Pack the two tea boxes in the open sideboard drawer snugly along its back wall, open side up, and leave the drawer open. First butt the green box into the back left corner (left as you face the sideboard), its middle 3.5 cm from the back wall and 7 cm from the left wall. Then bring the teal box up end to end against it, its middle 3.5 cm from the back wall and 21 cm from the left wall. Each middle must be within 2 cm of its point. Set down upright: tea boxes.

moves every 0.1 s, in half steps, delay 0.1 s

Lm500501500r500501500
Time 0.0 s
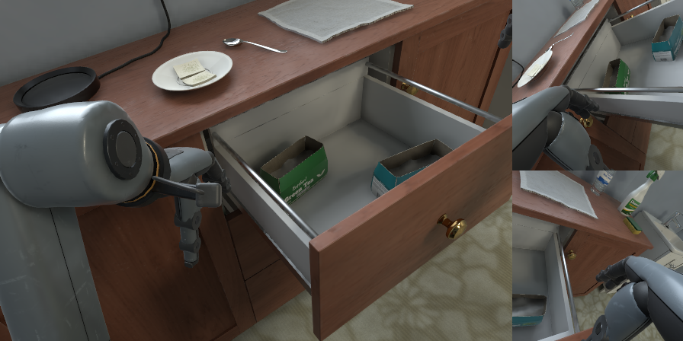C542 R584561363500600500518500598096t517487622i529606624m506607625r482607621e656533295 L474584324501600500482500402096t517513622i529394623m506393625r482393621e459608256

R505500503 L505494505501506504500t500495502i499506501m500506500r501506500e490490500
R512500510 L514486514502516510500t500489502i499511501m500512500r501512500e472472500
R521500521 L528480526503528520500i499511501m500512500r501512500e454446501
R534500533 L540474534504538528500t500489500i499512500m500512500r501512500e438418504
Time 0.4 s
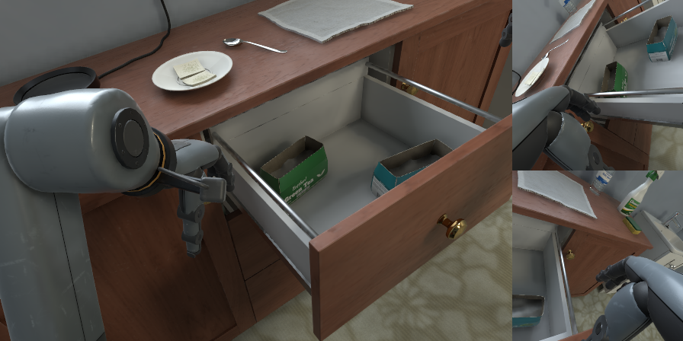C542 R586562365500600500518500598096t517487622i529606624m506607625r482607621e657533295 L477581327493600501471499404083t517504624i528404625m506404625r483404621e453602256

R543500542 L551474541506550536500t500490500i499512500m500512500r501512500e443408521
R548500547 L557480544505560544500t500490500i499511500m500512500r501512500
R550500551 L560486545503564548500t500488500i499511500m500512500r501512500
R550500551 L557494544502566550500t500489500i499512500m500512500r501512500
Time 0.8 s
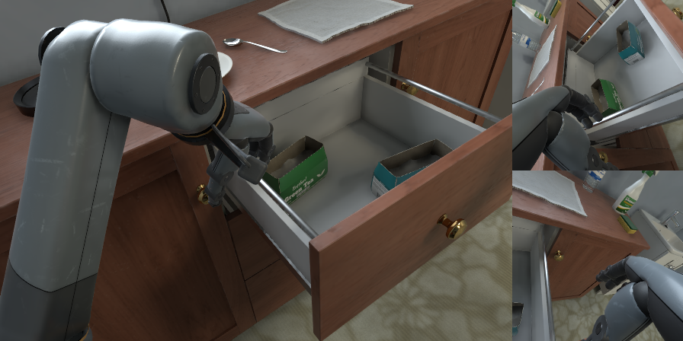C542 R595561374500600499518501598096t517487622i529606623m506607625r482607621e658534294 L486577336468594511440489421060t517493624i527417625m506416625r484417621e444587261

R548498547 L555500540500568551500t500490500i499512500m500512500r501512500
R543498544 L554504536498568551500t500491500i499512500m500512500r501512500
R534500533 L550508533498568551500t500490500i499506500m500505500r500505500
R522500523 L545512531496570551500t500490500i499506500m500505500r500505500e510436549
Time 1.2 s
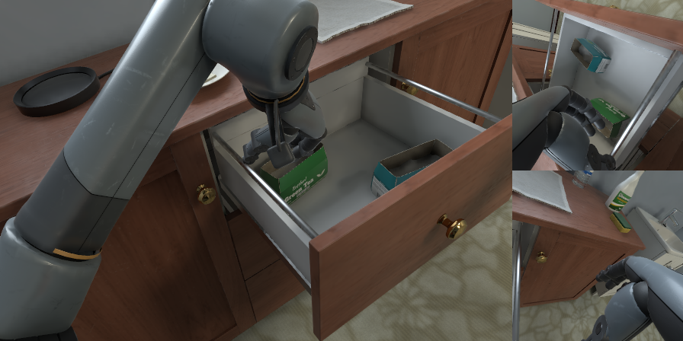C542 R606561385500600499518501598096t517487622i529606623m506607625r482607621e658535294 L499577346444574537418456464031t517480624i525432625m506432625r486432621e442563276

R512500512 L541512530494570552500t500499499i500503499e517454554
L539512528494570552500t500496499i500506499m500505500e523476557
L535512527494572552500t500499500i500501500m500501500
L532512525492572550500t500495500i500502500
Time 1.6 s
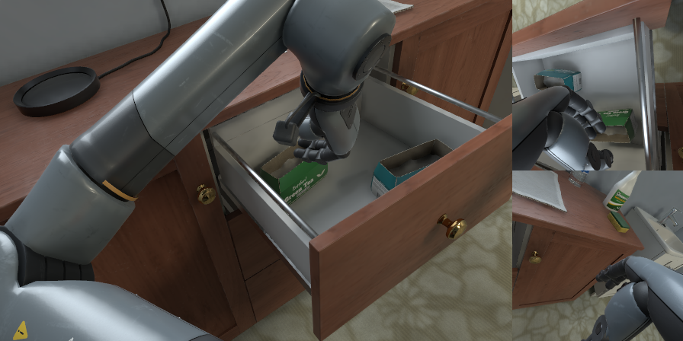C542 R608562387500600499518501598096t517487622i529606623m506607625r482607621e658536295 L506579352444556561431427503023t517475623i525437624m506435625r486434621e445557285

L528512524490572550500t500499501i500498501m500499500
L524512525488572552500t500498500i500499500m500501500
L520512523486572553500m500501500
L516510522484572551500i500499500
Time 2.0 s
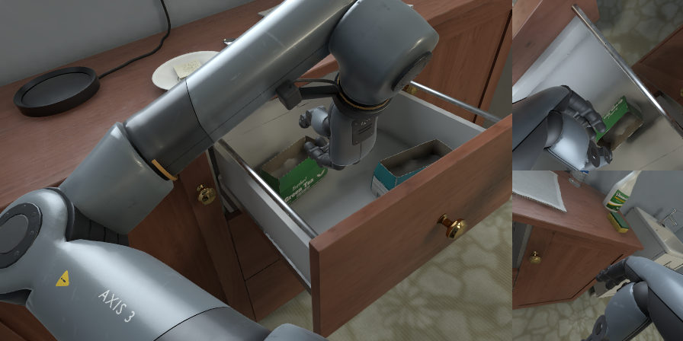C542 R608562386500600500518500598096t517487622i529606623m506607625r482607621e658536295 L513581358465543583476410536021t517472624i525436625m506435625r486434621e451557295

L511512520484572551500
L509512521482574551500
L507512521479574550500
L505512521479572550500
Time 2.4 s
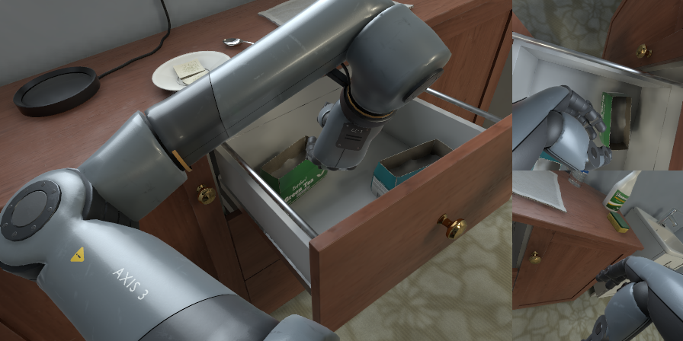C542 R608562386500600500518500598096t517487622i529606623m506607625r482607621e658536295 L517584363497547588535418545020t517472624i525435625m506435625r486434621e453555298

L503512520479572550500
L501512518477572548500
L499512516475570546500
L499512516475568546500
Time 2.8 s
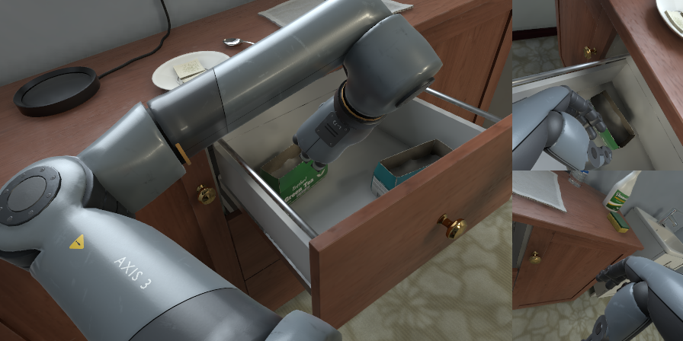C542 R608562386500600500518500598096t517487622i529606623m506607625r482607621e658536295 L518587367522564573581446523020t517472624i525435625m506435625r486434621e453552299

L501510516477566546500
L500510514477566544500
L498510512474562542500
L496512511476558540500
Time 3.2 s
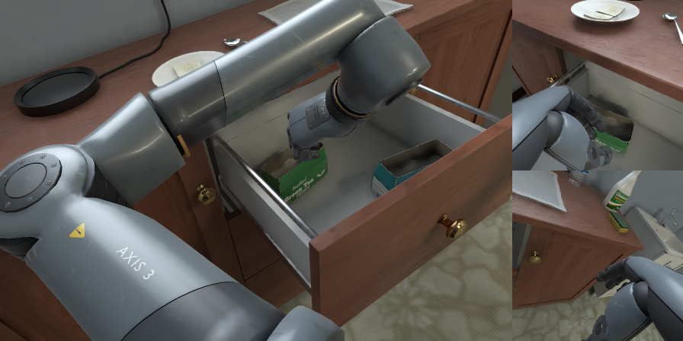C542 R608562386500600500518500598096t517487622i529606623m506607625r482607621e658536295 L518591370527584546596478484020t517472624i525435625m506435625r486434621e454549299

L495514509479554536500
L493514509481550533500
L492514511483544531500
L490516512484540527500
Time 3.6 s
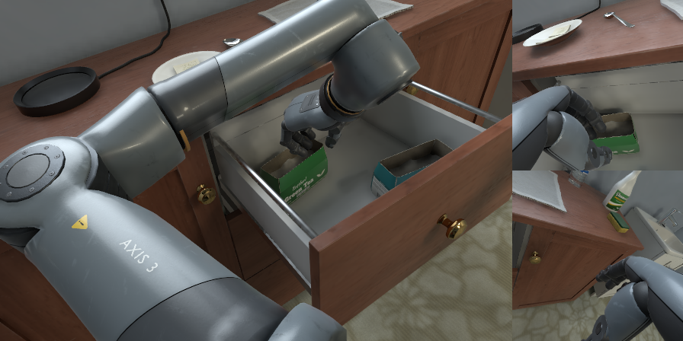C542 R608561386500600500518500598096t517487622i529606623m506607625r482607621e658536295 L516595371514597521584500446020t517472624i525435625m506435625r486434621e455547300

L488516512488536524500
L486518512489532522500
L485516510491526518500
L485516510492522513500
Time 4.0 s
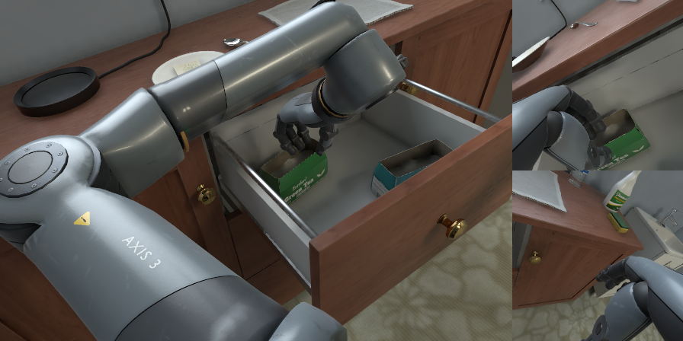C542 R608562386500600500518500598096t517487622i529606623m506607625r482607621e658536295 L513599374501599510567507426020t517472624i525435625m506435625r486434621e454547300

L487512510494518511500
L491510507496514511500
L495508505497510509500
L496506503497508505500
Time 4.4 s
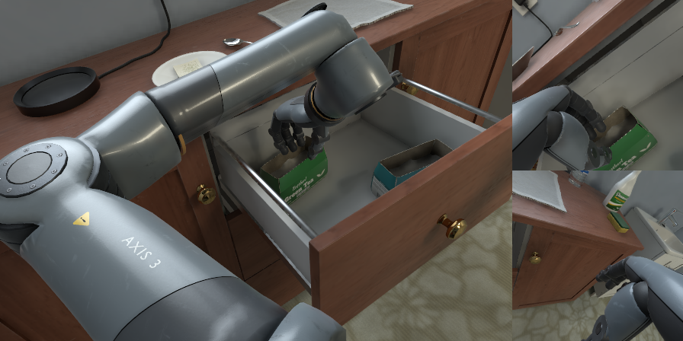C542 R608562386500600500518500598096t517487622i529606623m506607625r482607621e658536295 L511601375495600507559509419020t517472624i525435625m506435625r486434621e454547299

L496502503
hold
hold
L500502500
L500518500
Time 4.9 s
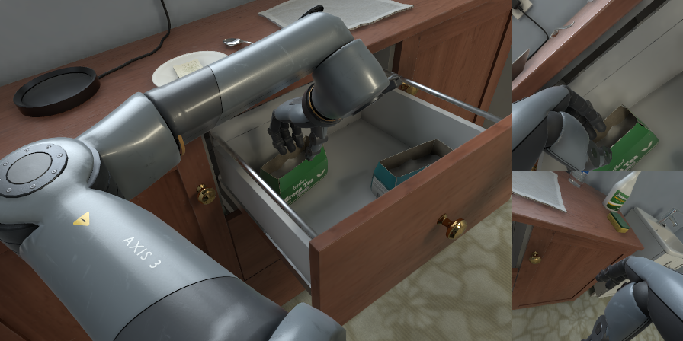C542 R608562386500600500518500598096t517487622i529606623m506607625r482607621e658536295 L510601376494600506556508418020t517472624i525435625m506435625r486434621e454547299

L500536500t500497500i500503500m500503500r500503500
L502542498502500502500t500495500i499506500m500505500r500505500
L501540496m500505500r500505500
L502524498t500495500i499506500m500506500r500506500
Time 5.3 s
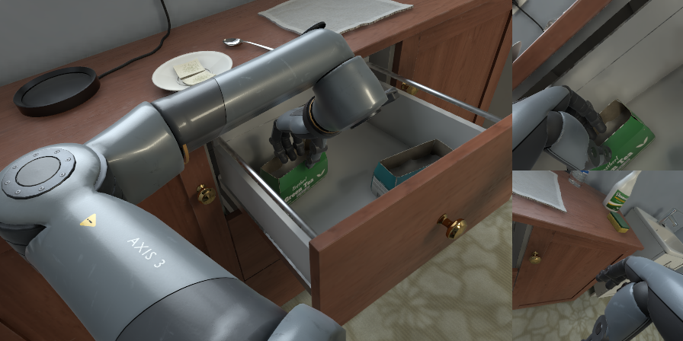C542 R608562386500600500518500598096t517487622i529606623m506607625r482607621e658536295 L510608376493600506556509418015t517469624i525437625m506438625r486437621e454549300

L502508500t500496500i499506500m500506500r500506500
L502502500t500496500i499506500m500506500r500506500
Li499506500m500506500r501506500
L500502498t500497499i500502499m500500499r501506500
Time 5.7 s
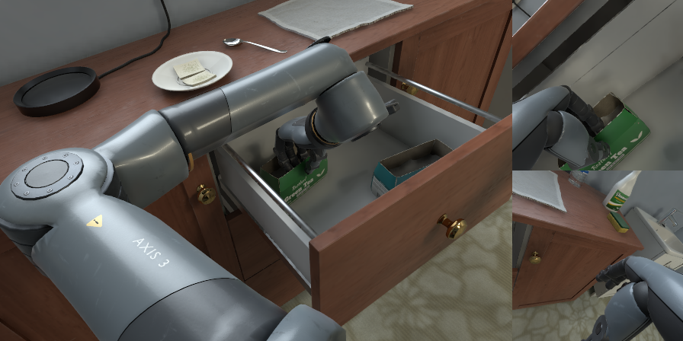C542 R608562386500600500518500598096t517487622i529606623m506607625r482607621e658536295 L511611375493600507556509418002t517464624i524445625m506446625r487445621e455551300

Lt500494498i500503498m500500499
Lt501491497i500505497
L500500500500502500500m500501499
L492498503500506500500t501491497i499507498m500502499r500503499
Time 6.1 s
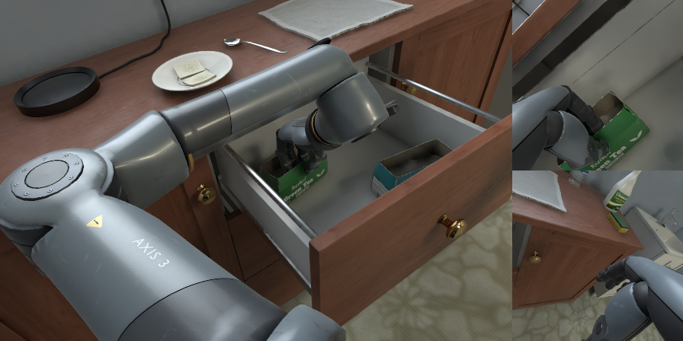C542 R608562386500600500518500598096t517487622i529606623m506607625r482607621e658536295 L511611375493600507556509418000t517462623i524446625m506446624r487449622e455551300

L481498507500510500500
L467498511500516502500
L456500515500522502500
L454502515500524500500
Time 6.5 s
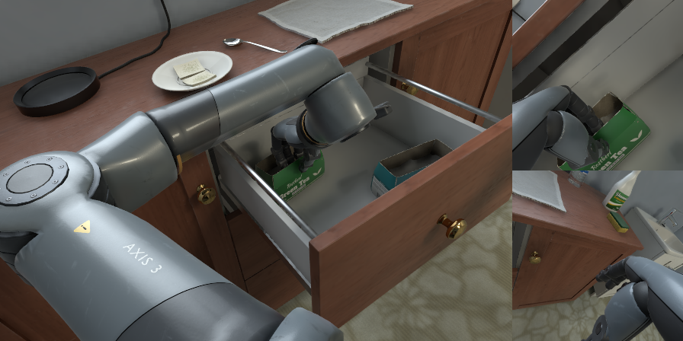C542 R608561386500600500518500598096t517487622i529606623m506607625r482607621e658536295 L506611377493599508548510413000t518462623i524447625m506448623r487451621e451548295

L455502513502522500500
R500500500 L465500512502518502500
L473502508500512502500
L485502504500506500500
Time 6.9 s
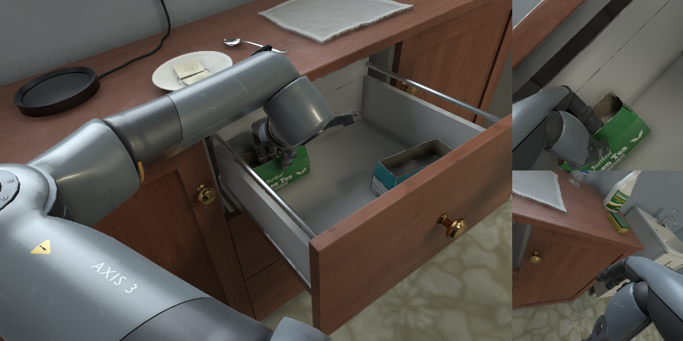C542 R608561386500600500518500598096t517487622i529606623m506607625r482607621e658536295 L499611379494599509535511407000t518462623i524447625m506448623r487451621e448545289

hold
hold
hold
hold
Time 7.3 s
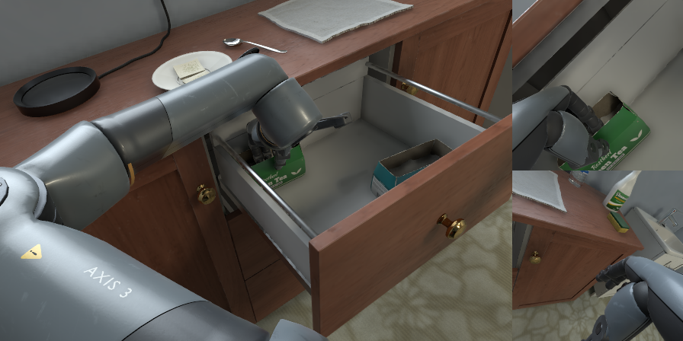C542 R608562386500600500518500598096t517487622i529606623m506607625r482607621e658536295 L497611380495599509532510406000t518462623i524446625m506447623r487451621e447544288

R500500500 L496498501500498500500
L492498501500496500500
L490500502500494500500
L490500502500492500500t499492497m500502499r500502499
